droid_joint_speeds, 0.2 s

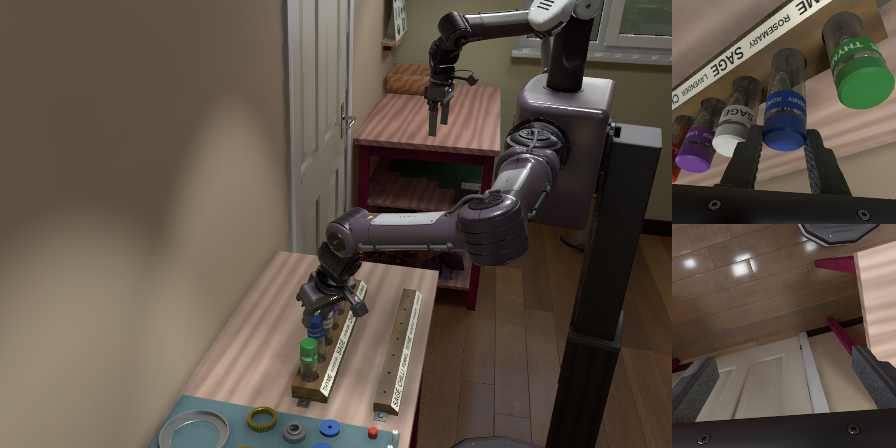R joints 161 57 -146 119 -83 32 136, 396 -319 364, 0 0 -100, 0 100 0, 110. L joints 90 92 -110 111 -47 -1 77, 445 392 137, 37 -21 -91, 49 87 0, 34. Torso joints 875. Base. Camera -45 1392 912, 36 -82 -44, -91 -41 1

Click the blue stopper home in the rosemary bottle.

[0.00, 0.00, 0.00, 0.00, 0.00, 0.00, 0.00, 0.00, -0.12, 0.18, -0.10, 0.04, 0.39, 0.05, -0.19, 1.00, 0.000, 0.000, 0.000, 0.00]
